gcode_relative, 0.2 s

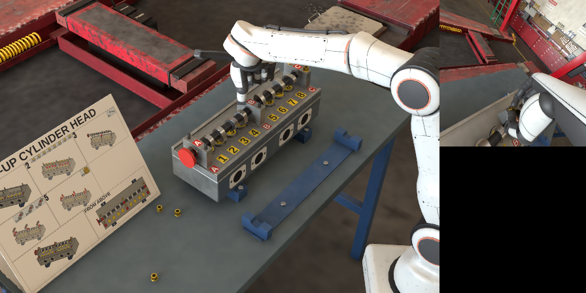R 499 -446 189, 0 0 -100, -12 -99 0, 2, tips 25 49 154, 26 80 156, 9 64 90, -15 61 80, -31 60 73. Base. Camera 478 805 1178, 5 -73 -68, -100 -7 0

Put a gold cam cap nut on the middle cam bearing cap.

G91 G1 X-0.2 Y0.0 Z-1.9 A0.0 B0.0 C0.0 S0.0
